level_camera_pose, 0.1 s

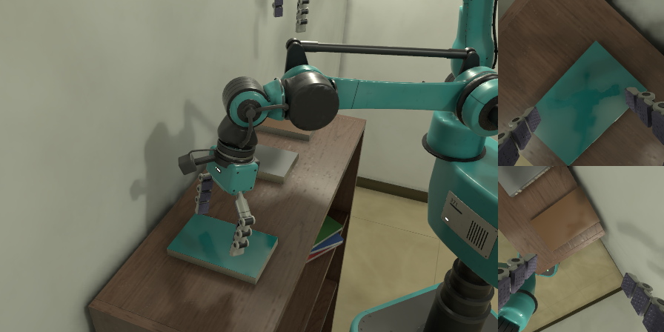R 100 393 1172, 0 100 0, -38 0 93, 116. L -57 593 628, -20 97 -13, -53 0 85, 116. Camera 639, 0 58 82, 100 0 0
R525598543500600500462500593116 L486648407480597487447500585116

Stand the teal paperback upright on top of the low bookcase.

L486652407
